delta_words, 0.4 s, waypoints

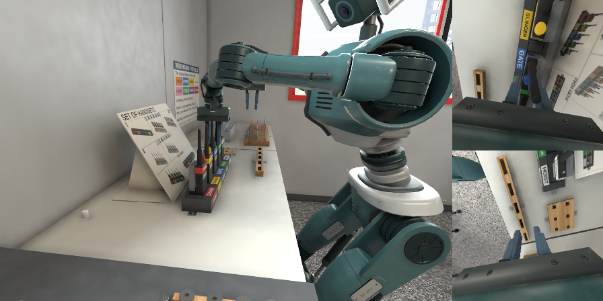R 117 94 1125, 0 100 0, -99 0 16, 26. L -41 196 873, 1 100 0, -99 1 16, 26. Base. Camera 346, 0 26 97, 100 -2 0

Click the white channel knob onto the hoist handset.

R right 0 L left 1 up 114 near 23 tipaway 0 B500500500
